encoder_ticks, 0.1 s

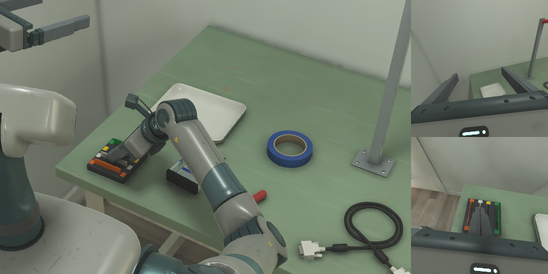R joints 50 3 -49 78 -120 72 -29, 669 178 38, 12 67 -74, 98 -18 0, 0. L joints 60 60 -32 138 45 -66 -133, 632 249 441, 91 -36 -19, -37 -93 0, 128. Torso joints 736. Camera -416 -389 1148, 72 22 -66, 31 -95 2
2619,2079,1487,2936,681,2865,1722,0,2726,2728,1689,3613,2560,1298,538,128,736

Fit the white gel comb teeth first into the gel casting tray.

2619,2079,1487,2936,681,2865,1722,0,2726,2729,1689,3613,2560,1298,538,128,736
